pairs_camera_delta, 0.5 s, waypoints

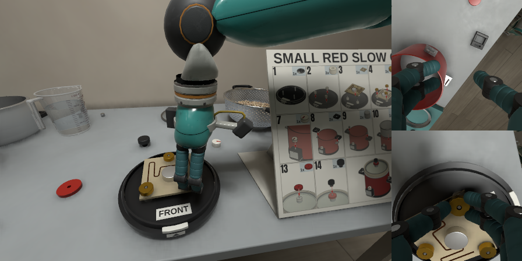R -1 87 290, 0 88 48, -25 47 -85, 15, tips 0 -15 144, 12 16 145, -12 17 146. L -411 -119 148, 0 88 48, 61 38 -70, 40, tips 0 29 146, 12 -28 147, -12 -28 146. Base. Head -8 29. Camera 270, 0 -88 -48

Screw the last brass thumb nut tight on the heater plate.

R: position x=+2 y=+1 z=-3 rotation rx=+0.0 ry=+59.4 rz=+32.6 grip=-14 thumb thumb_x=+0 thumb_y=+11 thumb_z=-4 index index_x=+0 index_y=-9 index_z=-3 middle middle_x=+0 middle_y=-11 middle_z=-4 | L: position x=+0 y=+0 z=+0 thumb thumb_x=+0 thumb_y=+0 thumb_z=+0 index index_x=+0 index_y=+0 index_z=+0 middle middle_x=+0 middle_y=+0 middle_z=+0 | base forward=+0 left=+0 turn_left=+0.0
